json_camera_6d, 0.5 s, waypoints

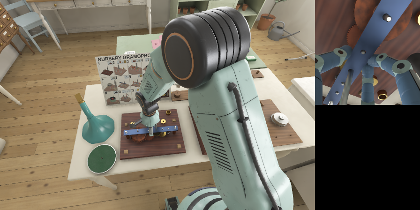R -35 116 761, 0 59 81, -11 -80 59, 17, tips 0 -34 148, 6 5 146, -7 5 146. Base. Head -8 54. Camera 759, 0 -59 -81
{"arm": {"position": [-0.035, 0.116, 0.761], "rotation": [-0.994, 0.089, -0.061, -0.107, -0.802, 0.588], "gripper": 0.017, "thumb": [0.000, -0.034, 0.148], "index": [0.006, 0.005, 0.146], "middle": [-0.007, 0.005, 0.146]}, "base": [0.000, 0.000, 0.000], "head": [-0.142, 0.943]}

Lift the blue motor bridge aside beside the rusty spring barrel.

{"arm": {"position": [-0.035, 0.076, 0.703], "rotation": [-0.994, 0.088, -0.061, -0.107, -0.803, 0.586], "gripper": 0.002, "thumb": [0.000, -0.018, 0.143], "index": [0.000, -0.005, 0.140], "middle": [-0.002, -0.004, 0.142]}, "base": [0.000, 0.000, 0.000], "head": [-0.144, 0.943]}
